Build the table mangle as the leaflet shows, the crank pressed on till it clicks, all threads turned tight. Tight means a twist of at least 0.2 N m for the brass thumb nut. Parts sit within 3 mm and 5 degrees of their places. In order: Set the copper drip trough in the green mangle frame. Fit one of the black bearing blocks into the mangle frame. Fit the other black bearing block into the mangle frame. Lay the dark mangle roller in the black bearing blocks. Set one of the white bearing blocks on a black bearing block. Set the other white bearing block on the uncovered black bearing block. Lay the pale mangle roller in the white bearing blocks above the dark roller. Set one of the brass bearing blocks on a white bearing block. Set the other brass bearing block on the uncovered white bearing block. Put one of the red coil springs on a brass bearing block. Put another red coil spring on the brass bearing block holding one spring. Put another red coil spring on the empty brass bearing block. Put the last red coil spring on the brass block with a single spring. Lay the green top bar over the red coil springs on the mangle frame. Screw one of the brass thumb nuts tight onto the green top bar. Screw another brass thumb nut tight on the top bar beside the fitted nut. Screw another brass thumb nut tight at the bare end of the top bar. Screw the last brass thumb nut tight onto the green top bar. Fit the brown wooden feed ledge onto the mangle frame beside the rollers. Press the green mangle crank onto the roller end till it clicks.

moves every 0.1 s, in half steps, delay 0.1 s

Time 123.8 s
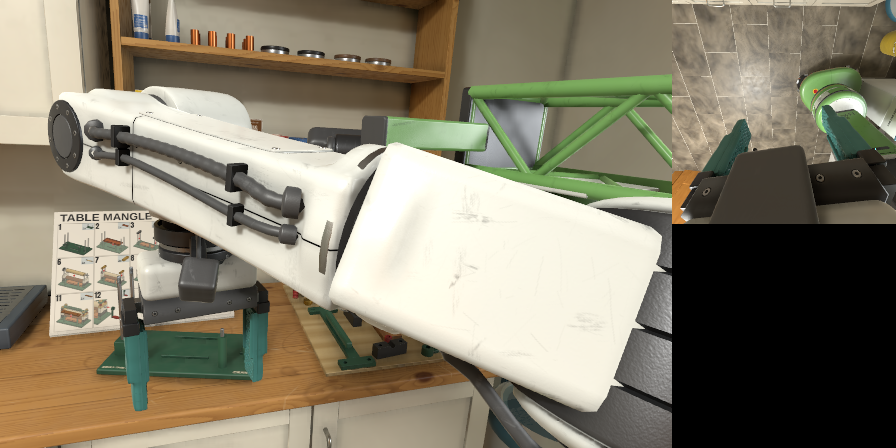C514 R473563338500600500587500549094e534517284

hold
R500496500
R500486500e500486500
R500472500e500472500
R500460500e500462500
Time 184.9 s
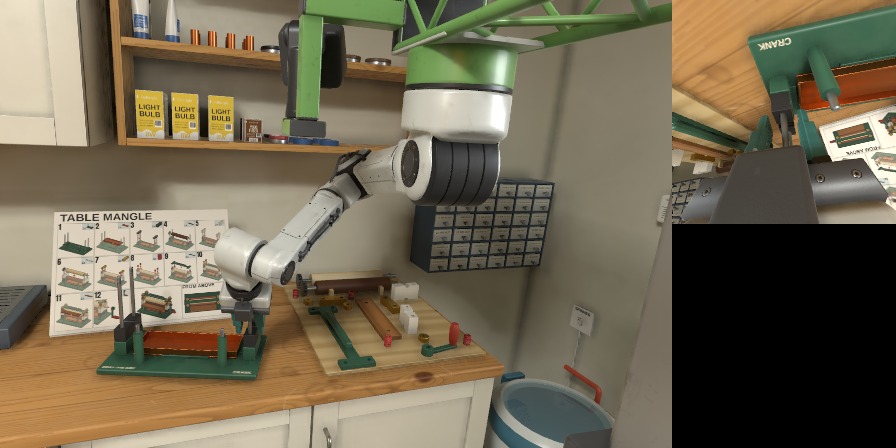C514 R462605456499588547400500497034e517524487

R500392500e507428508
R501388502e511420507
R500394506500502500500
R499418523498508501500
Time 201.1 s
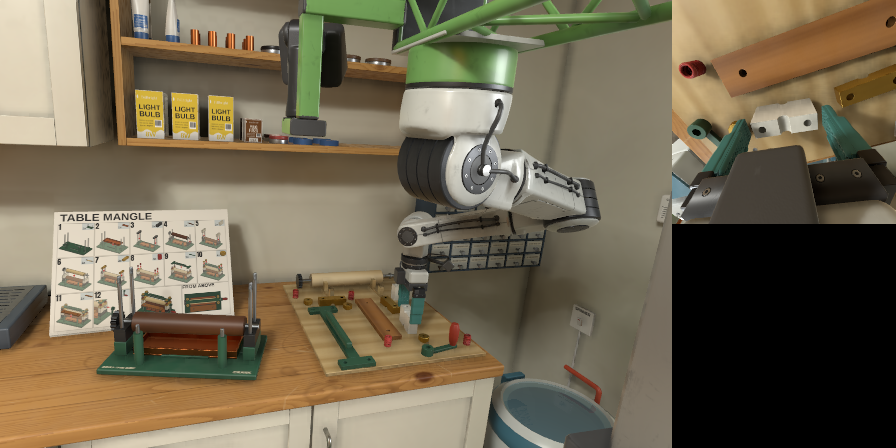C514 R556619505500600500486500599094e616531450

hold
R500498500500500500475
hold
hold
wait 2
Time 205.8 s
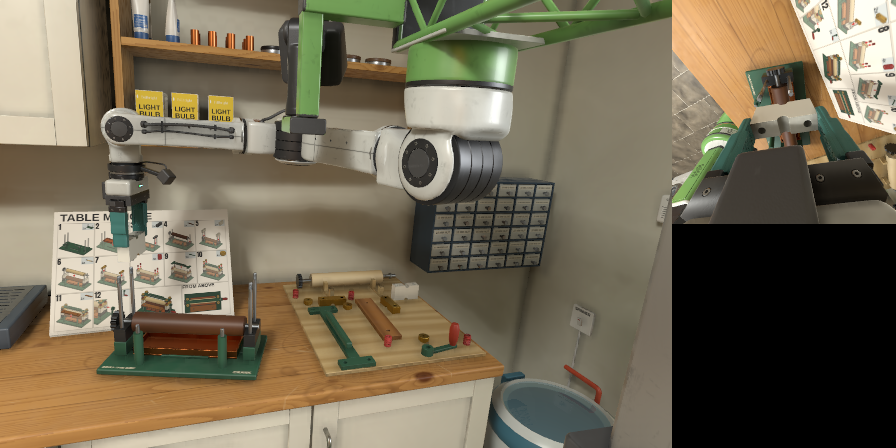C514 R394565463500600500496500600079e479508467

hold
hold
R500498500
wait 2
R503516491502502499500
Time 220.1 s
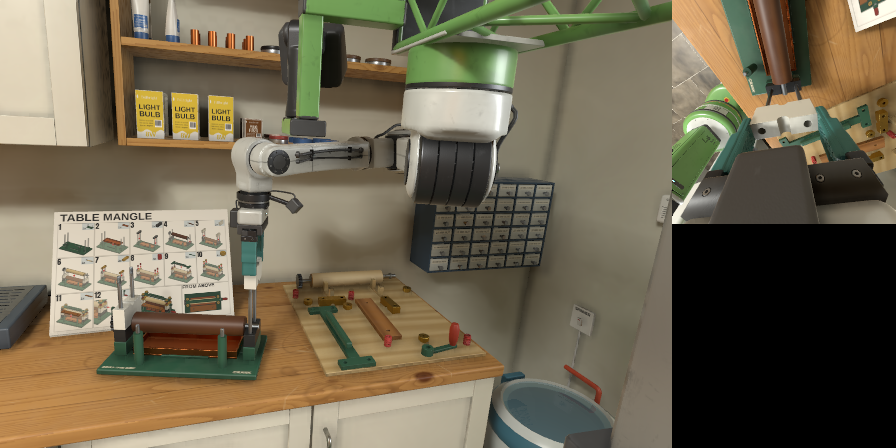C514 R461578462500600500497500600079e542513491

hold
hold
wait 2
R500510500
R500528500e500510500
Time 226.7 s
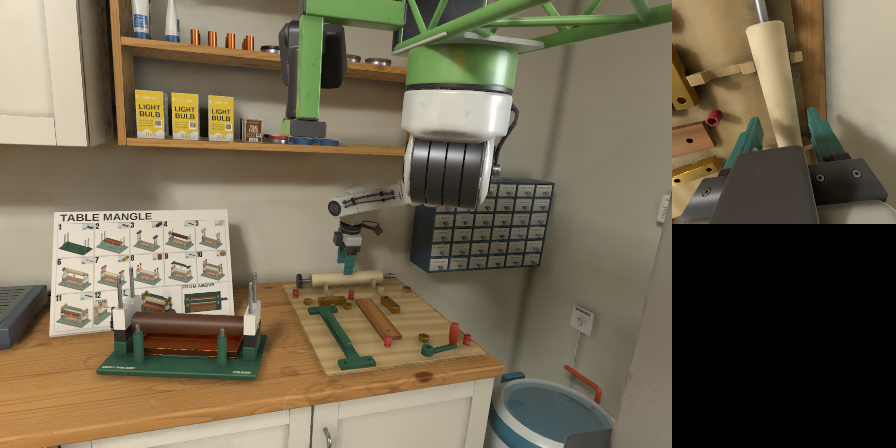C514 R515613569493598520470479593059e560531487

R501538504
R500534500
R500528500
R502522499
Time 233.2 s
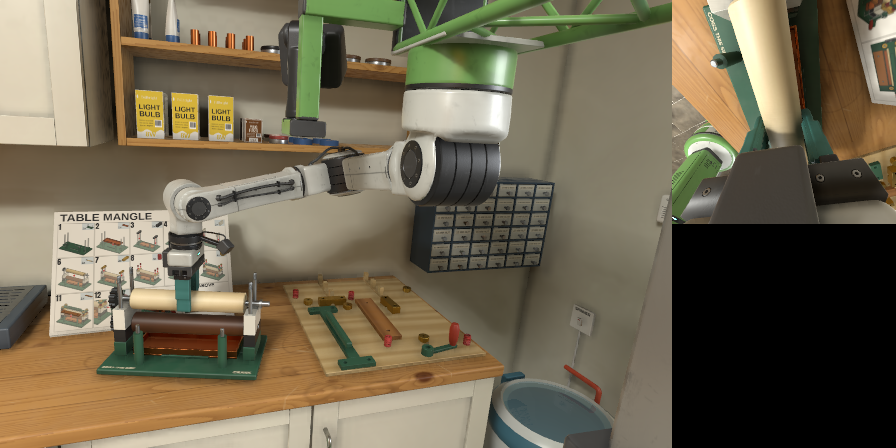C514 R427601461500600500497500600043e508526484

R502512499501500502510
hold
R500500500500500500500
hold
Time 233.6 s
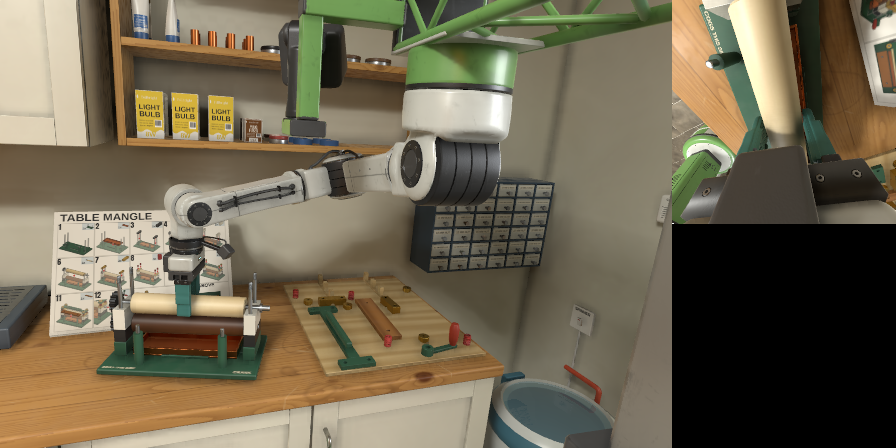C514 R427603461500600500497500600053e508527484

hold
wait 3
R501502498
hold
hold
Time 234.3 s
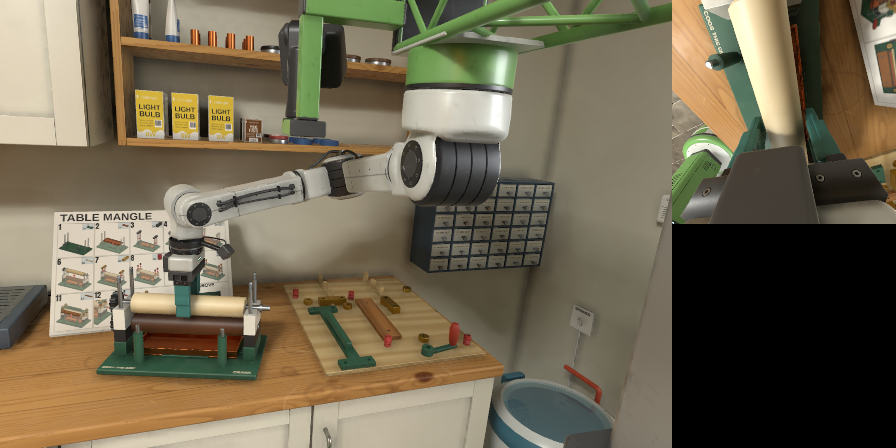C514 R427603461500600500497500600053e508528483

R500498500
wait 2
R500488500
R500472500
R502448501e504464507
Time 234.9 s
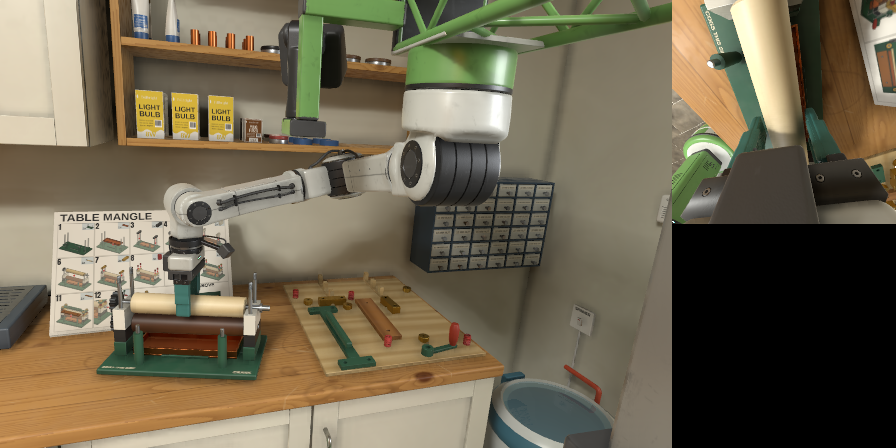C514 R427600461500600500497500600053e508526484

R506428505e509454510
R520420511500498500500e523452514
R538428522e539456517
R562446538500496500500e565466522
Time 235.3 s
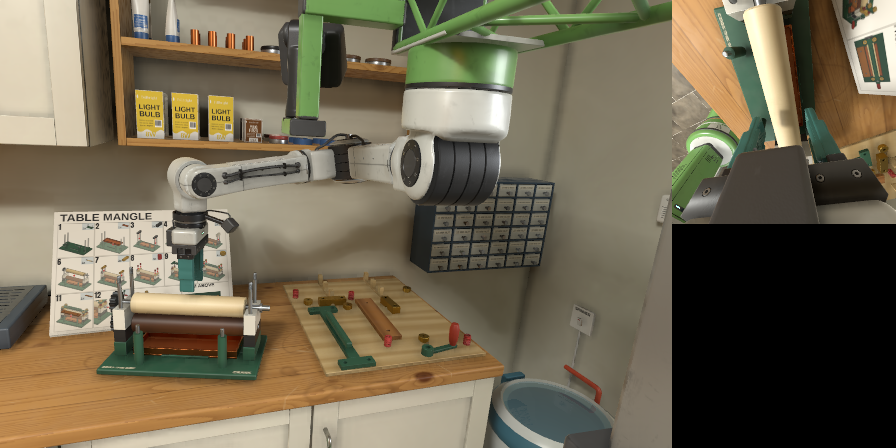C514 R431585463500600500496500600053e513516487

R582464548500492500500e584476522
R594476555499492498500e598480520
R597482556499492498500e603484515
R597488558500492500500e607488509
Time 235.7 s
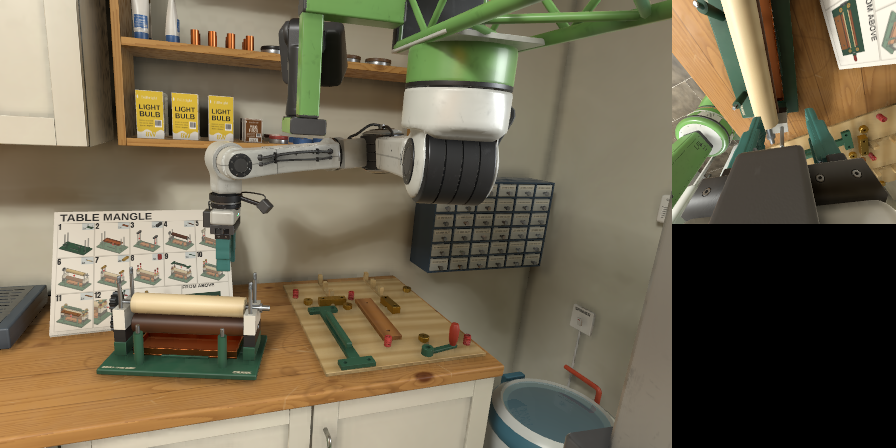C514 R450579474500600500491500600053e534512491

R597494558500492500540e605490501
R597506558499492498500e601498496
R597516558499492498500e598504491
R597528556500494500500e593512484
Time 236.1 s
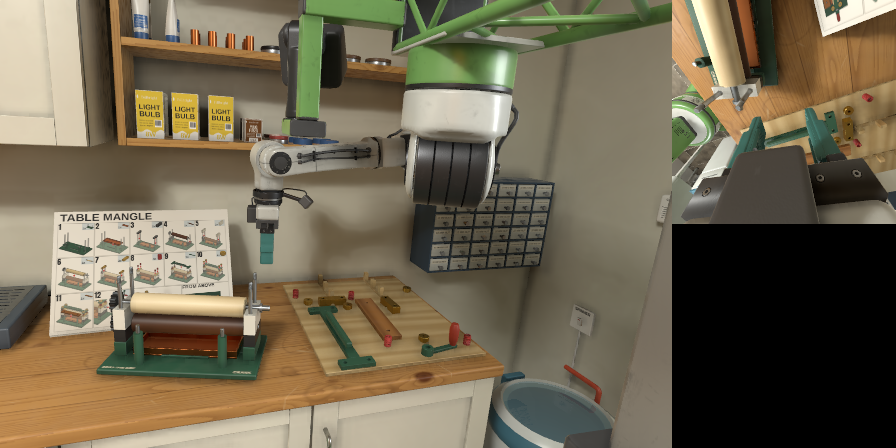C514 R470580487500600500485500599062e556512490

R594534555500494500500e588512481
R592540554500492500500
R592542555500492500500
R592538555500492500500
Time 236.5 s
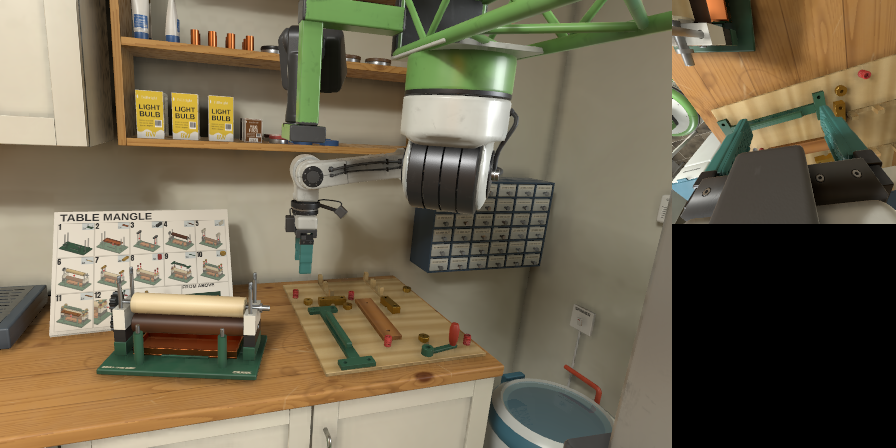C514 R488587497500600500480500598093e570514487

R592540555501494498500e564510470
R592540555502494499500e560508469
R592542554500492500500e554508471
R594544553500492500500
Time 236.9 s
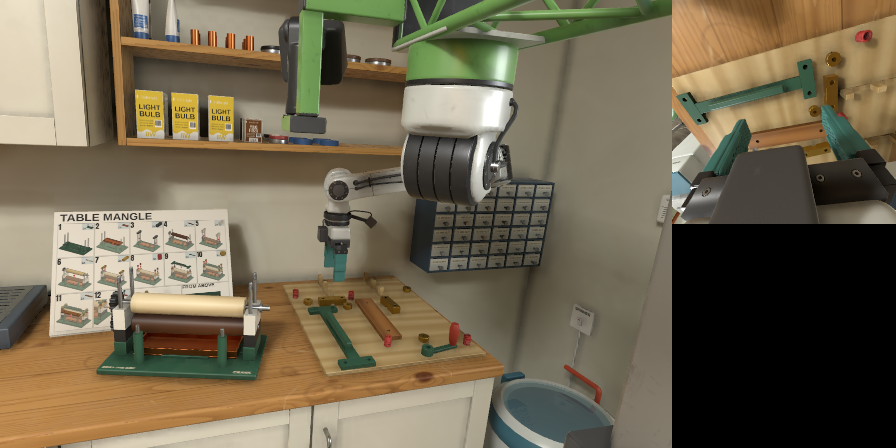C514 R510597510500600500474500597093e588518479

R592538555502494499500
R592538555502494499500
R592542554500492500500e529510479
R590540554500492500500
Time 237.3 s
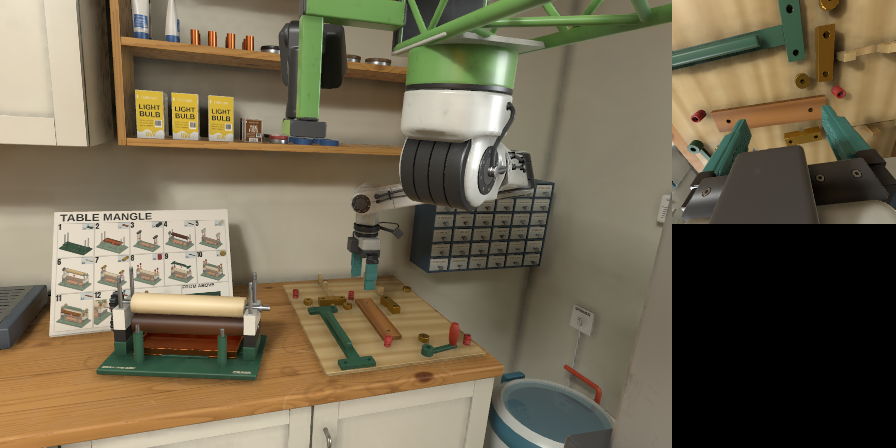C514 R530606522499600500469500595093e596521473

R589538552502494499500
R576534544500494500500
R561526536
R534514521502498499500
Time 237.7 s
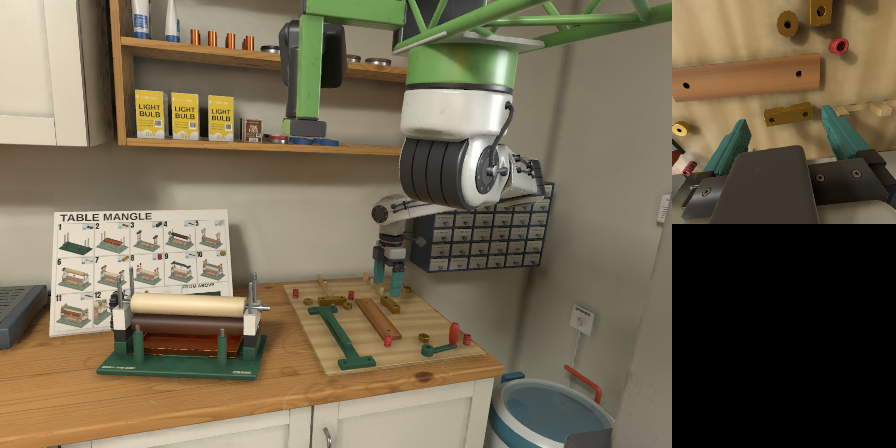C514 R546613532499600499465500594093e599525470

hold
hold
R500498500499500498500
hold
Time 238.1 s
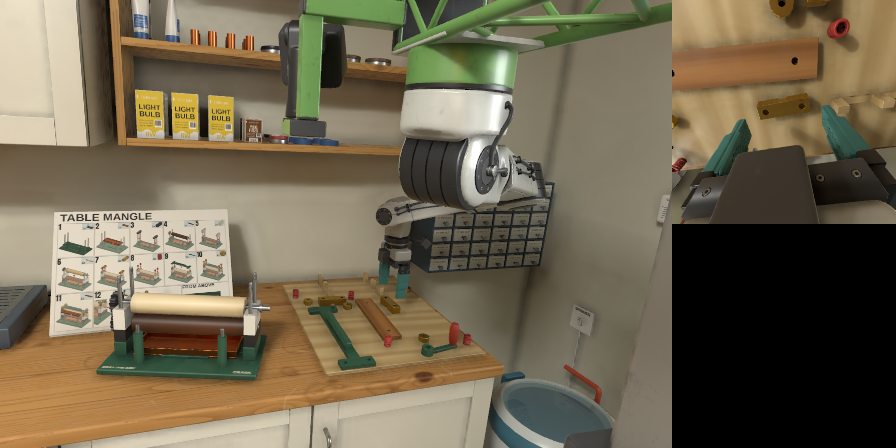C514 R548614533500600500464500593093e599525470

hold
R499502498
R499506498
R500514500
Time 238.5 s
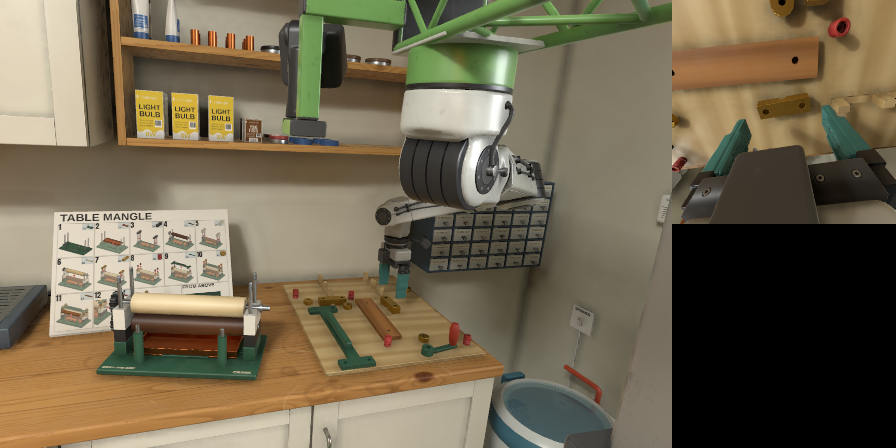C514 R548615533500600500464500593093e599525470

R500520500e493508504
R499528498e494510502
R498532499
R500532500
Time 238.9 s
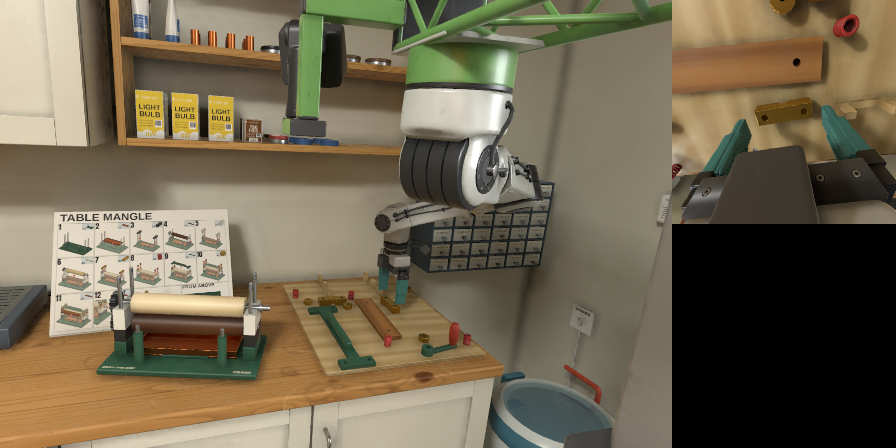C514 R547620533500600500464500593093e597528471

R500530500
R499526498
R500520500
R501510502
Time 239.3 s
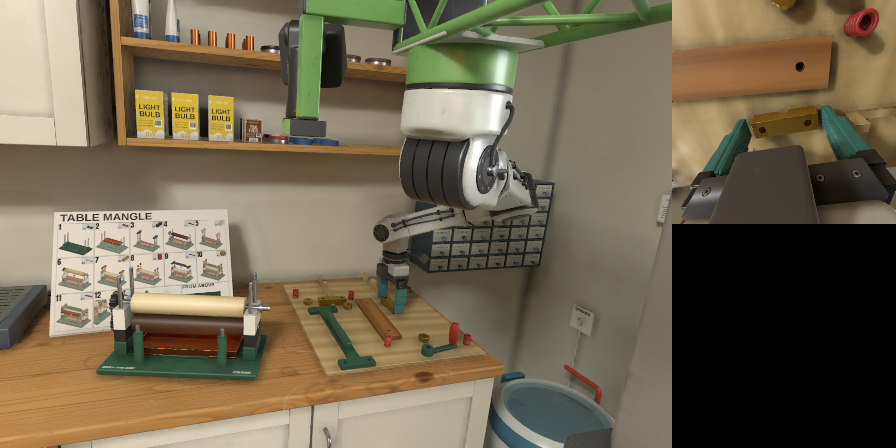C514 R548626533500600500464500593093e596532471

hold
R499500498
R499500498500500500476
hold
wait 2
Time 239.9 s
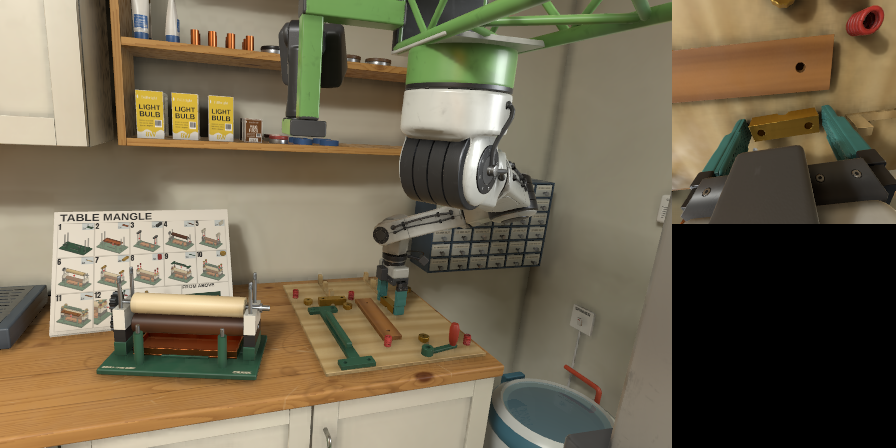C514 R547627533500600500464500593093e596532471

hold
hold
hold
hold
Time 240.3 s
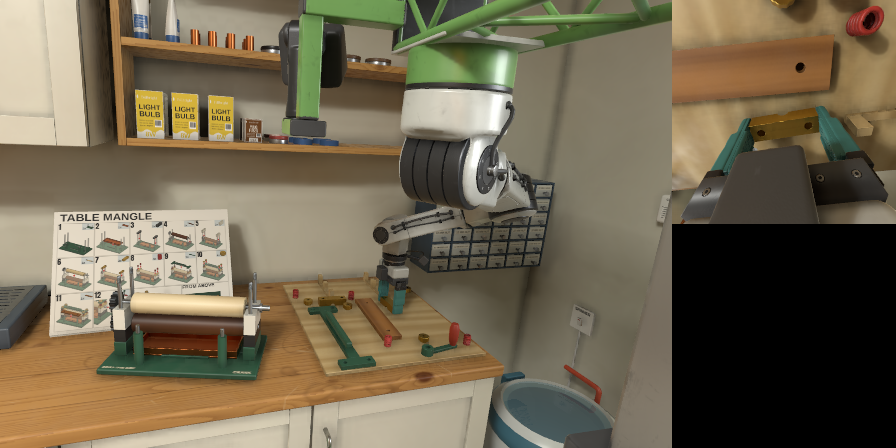C514 R547627533500600500464500593080e596532471

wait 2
R500488500
R498474499
R488456493
R471444488500502500500e504468505
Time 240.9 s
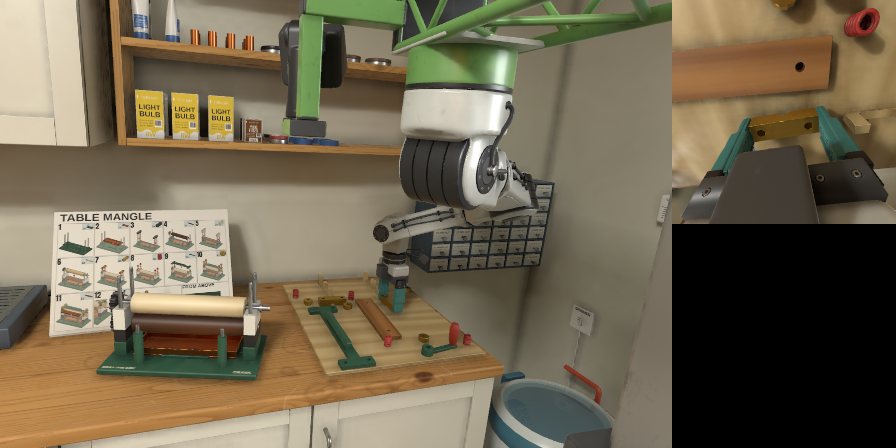C514 R547623532500600500464500593080e597530471

R449444476500504500500e495466512
R427452466500504500500e488474514
R412460458500504500500e477486520
R404466454498506501500e468488524
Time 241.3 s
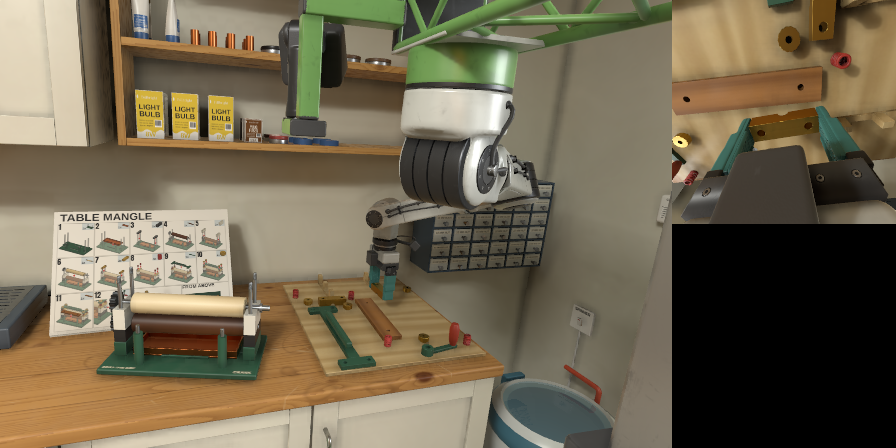C514 R535613527500600500467500594080e595525474

R401470451498506501500e462492526
R400468453500506500500e454496529
R400468453500506500500e454498527
R400470453501506502500e446496529
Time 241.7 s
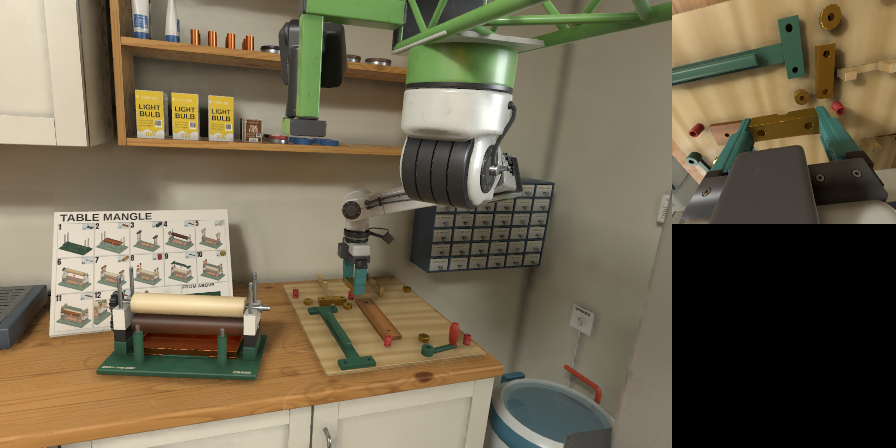C514 R514606517501600500471500596080e585523479

R399470451501506502500e442496528
R399470451500506500500e435498528
R402470453500506500500e427496529
R402470453498506501500e422496526
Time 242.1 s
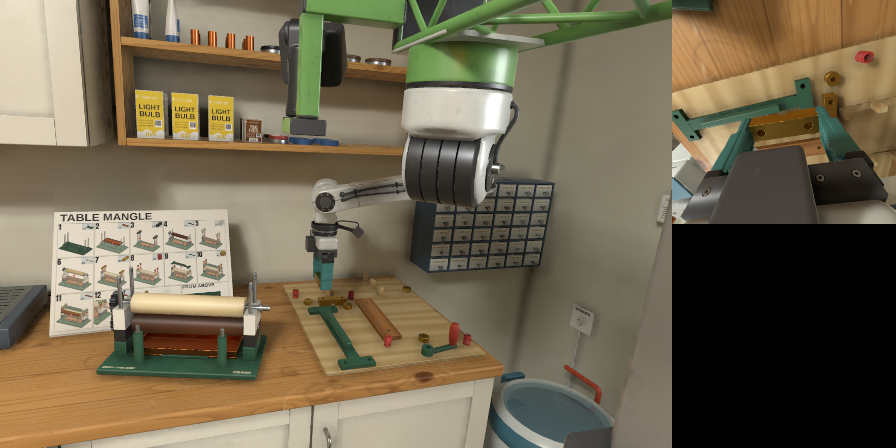C514 R492600506500600500476500597080e571523486

R402468453498506501500e417494523
R400468453500506500500e412494521
R400468453500506500500e411492517
R399470451501506502500e407492512
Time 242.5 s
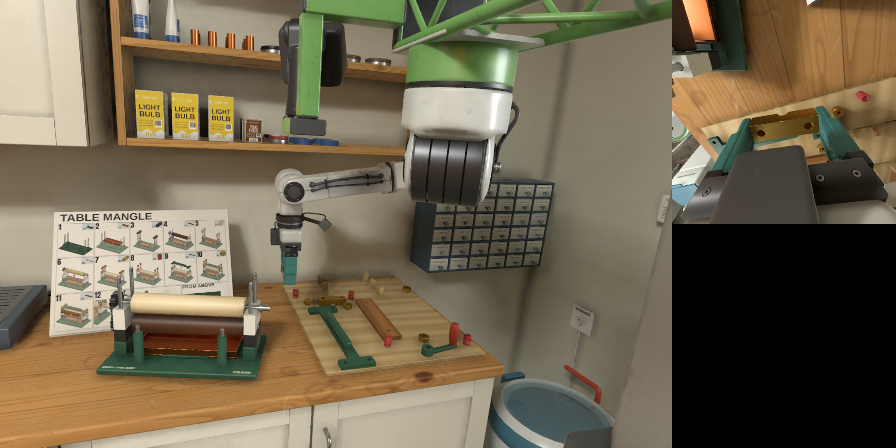C514 R471594496500600500480500598080e553522490

R400472453501506502500e404492506
R402476453500506500500e402496501
R399482451500506500500e400496495
R399488451501506502500e398496489
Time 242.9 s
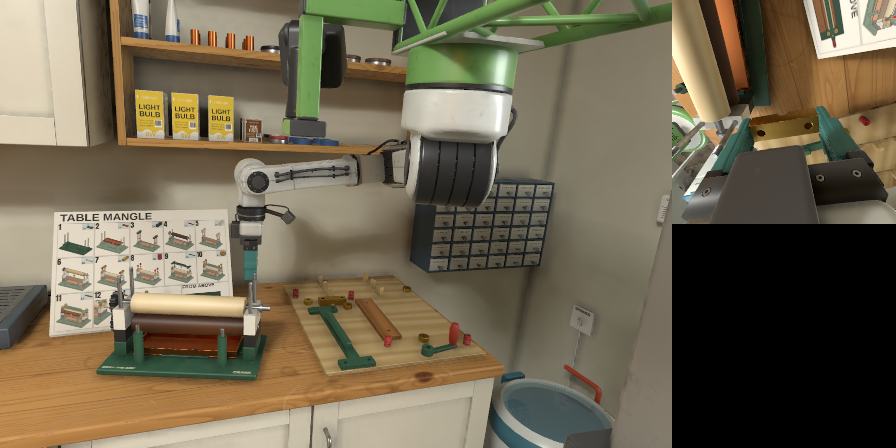C514 R450589486500600500485500599080e532520490

R399494451501506502500e400504482
R399498451500506500500e398506475
R399494451500506500500e396498469
R399486451501506502500e399492464
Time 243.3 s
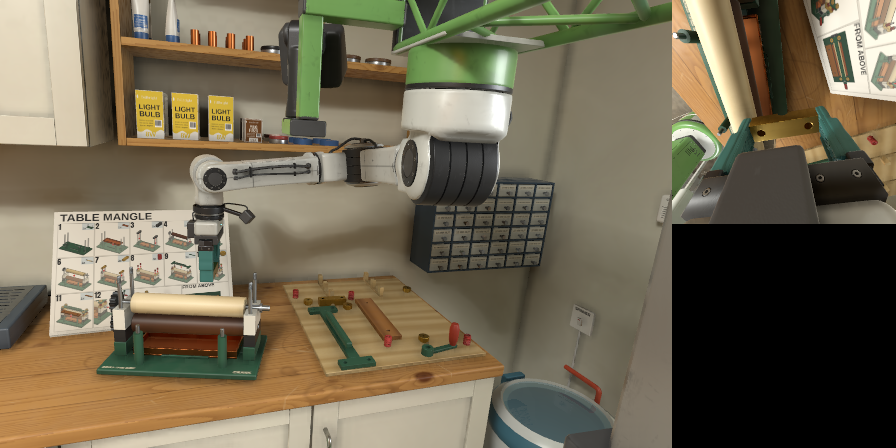C514 R428588476501600500489500599080e510521485

R404472454501506502500
R409460455501506502500
R414448459500506500500
R419442462500506500500e422464451
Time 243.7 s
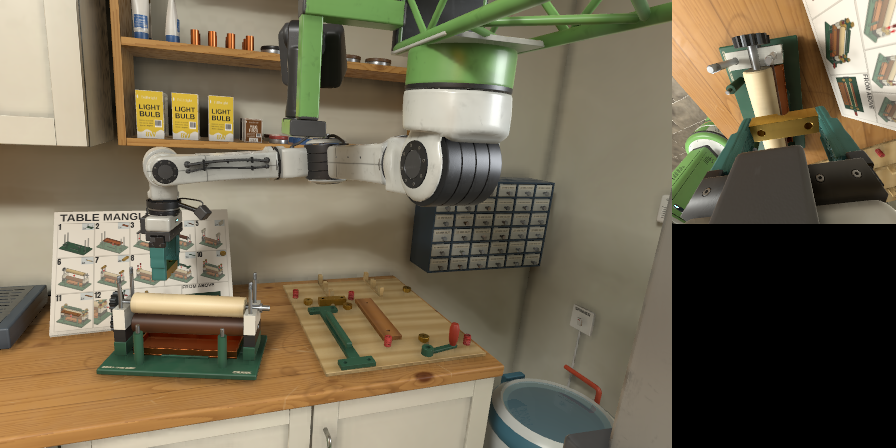C514 R408582466500600500494500600080e491518476

R434446468
R451456477501502502500
R471474488501502502500
R486486494
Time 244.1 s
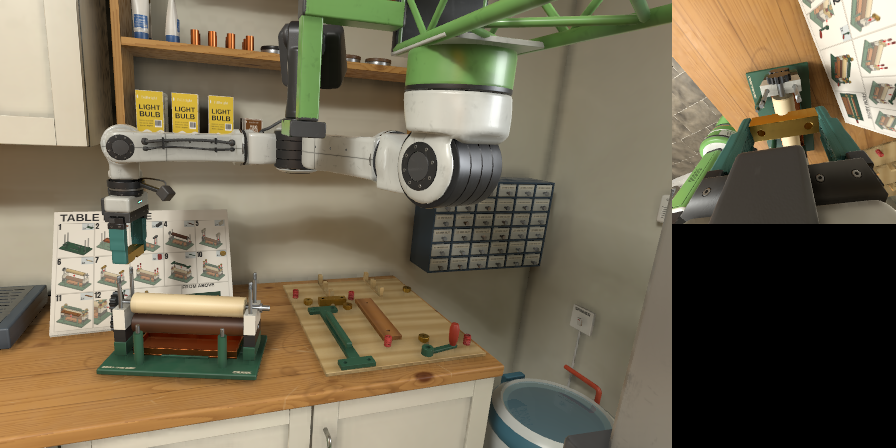C514 R395572460500600500496500600080e480512468

R497494497
hold
hold
hold
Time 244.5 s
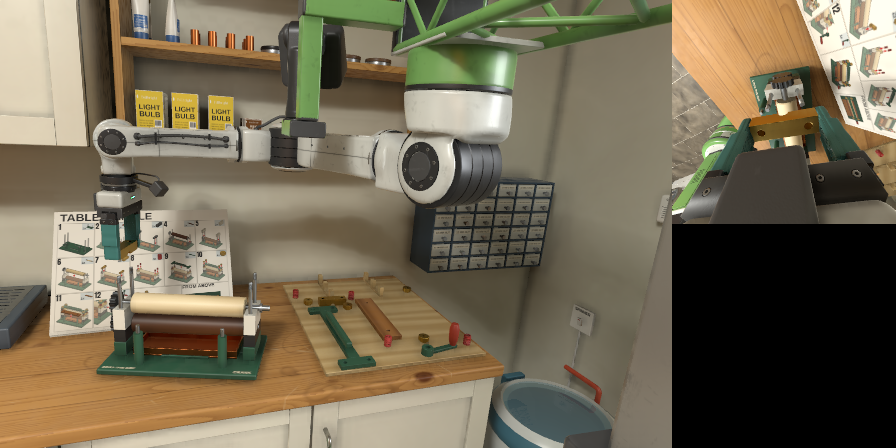C514 R394572460499600500497500600080e480512468

R500516500
R501532502499502498500
R501538502
R502534499
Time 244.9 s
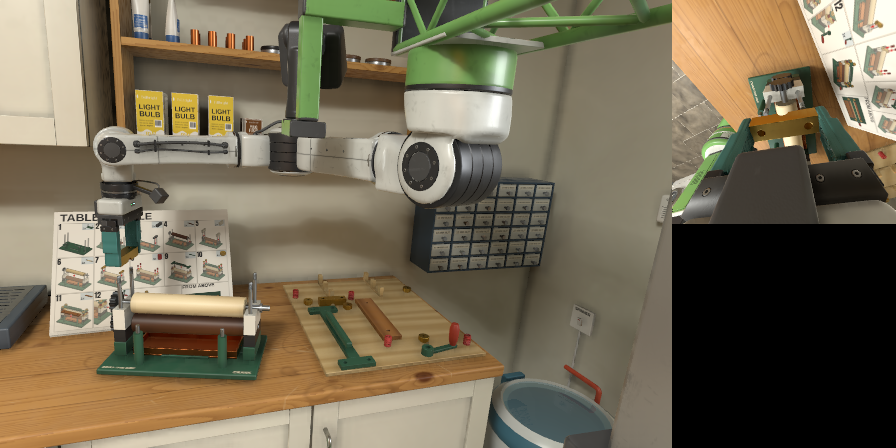C514 R394577460500600500498500600080e479516467

R501532498
R500528500
R500526500e499506498
R502524499
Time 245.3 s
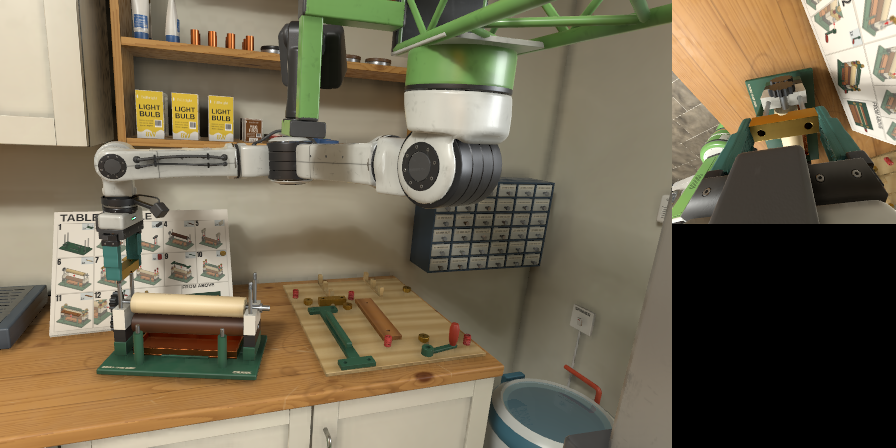C514 R394584460500600500498500600080e479519467

R500514500
hold
hold
hold
R502508499
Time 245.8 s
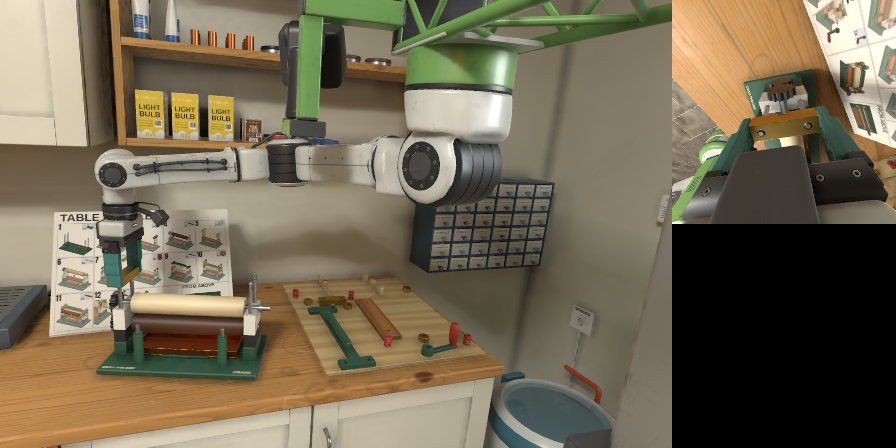C514 R394586460500600500498500600080e479520467

R502522499
R500542500
R500552500
R502546499
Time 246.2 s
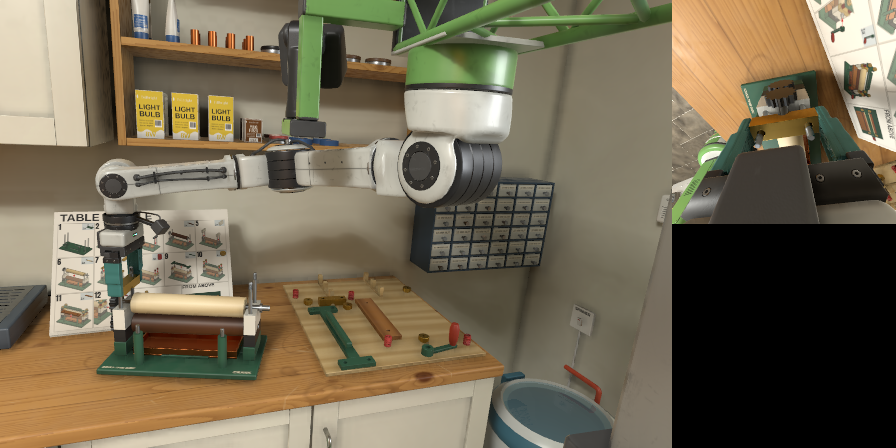C514 R394595460500600500498500600080e479525466

R499532498502500499510
R499514498
R501504498500500500500
hold
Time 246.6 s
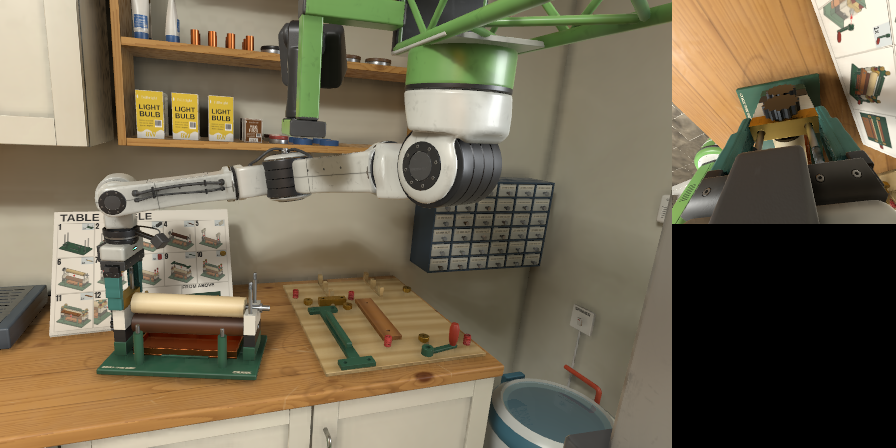C514 R394599460500600500498500600083e479527465

hold
R500498500
hold
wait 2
R500488500
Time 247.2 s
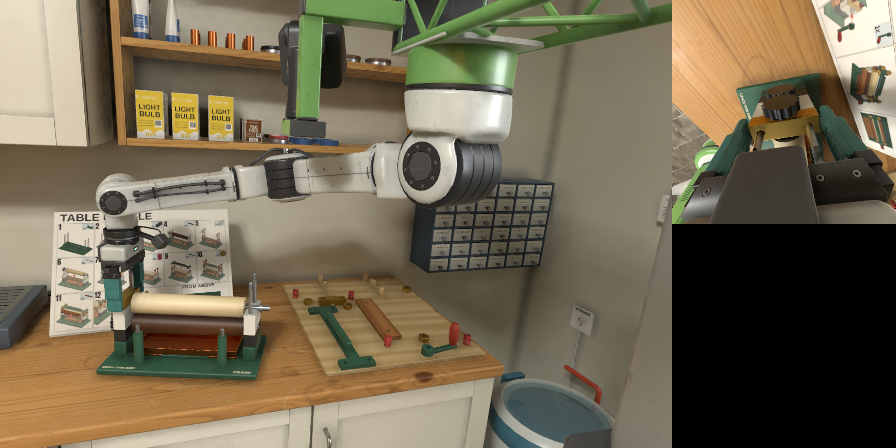C514 R394599460500600500498500600090e479527465

R500474500
R500450500e502468508
R500430500e503456510
R502414501e504450511
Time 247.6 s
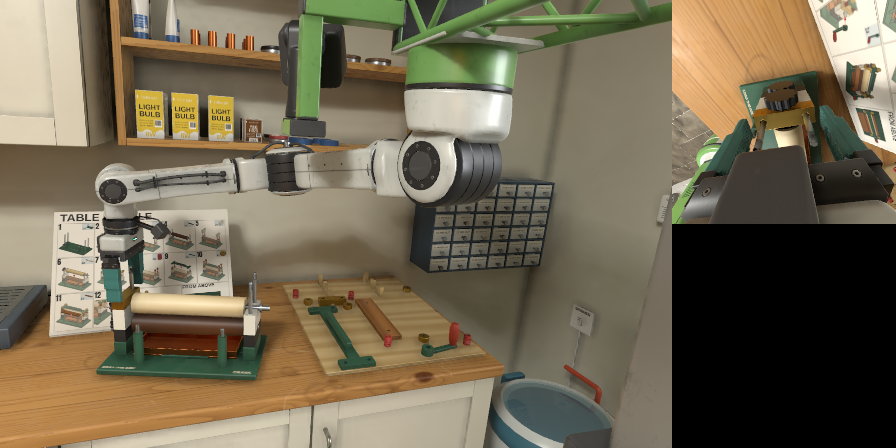C514 R394589460500600500498500600090e479522466

R509414503500502500500e511452515
R521438514500508500500
R534470523500512500500
R552512532499518498500
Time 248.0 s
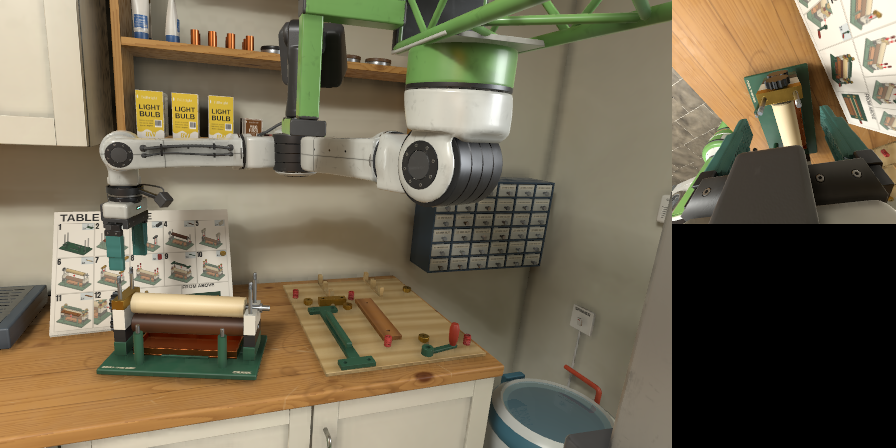C514 R398577463500600500503500600090e484515471

R565538543500522500500
R576550550500526500500e575528546
R581548553500528500500e578526543
R583540554500528500500e581520540
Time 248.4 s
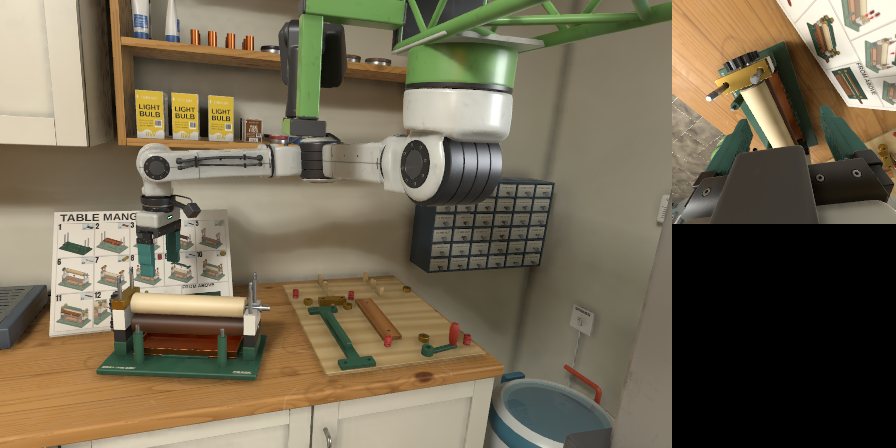C514 R413586473500600501521499598090e499520480

R586532557500530500496e586518536
R589524559500530500500e587514532
R589520559498530501500e588510528
R589522559499530498500
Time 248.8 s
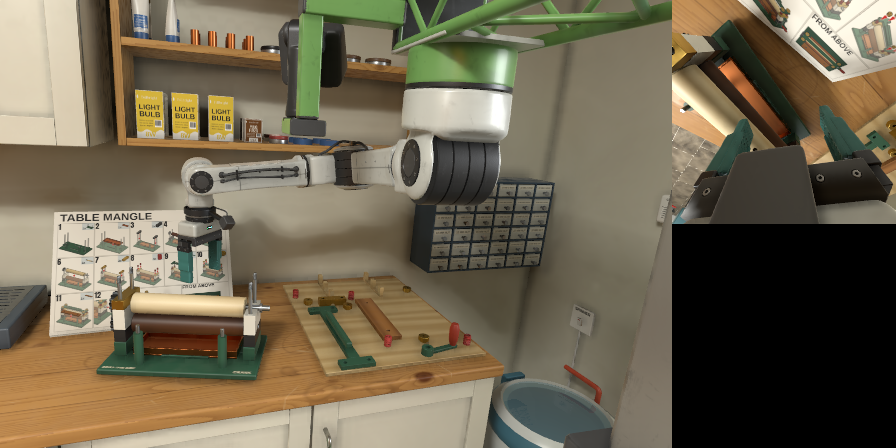C514 R432592485500600500542500591086e518523487

R589526559499532498500
R588530557500530500500
R588534557500530500500e581516506
R586534557500530500500e574514503
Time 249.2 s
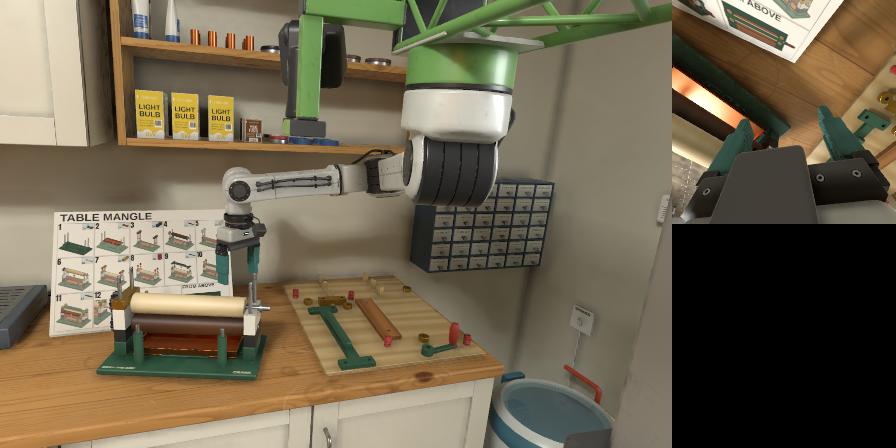C514 R451598497500600500561500579086e536527490

R586532557500530500500e575514498
R589528559500530500500e572516495
R589524559500530500500e571512493
R589520559500532500500e569506492
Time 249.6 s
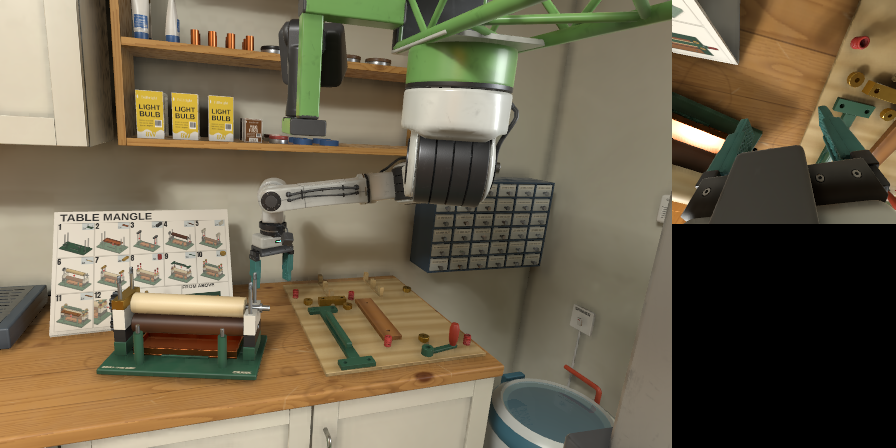C514 R470604510500600500577500563086e552530489

R591516560502532499500
R591516560502530499500
R589520559500530500500
R586524557500530500500e546508486
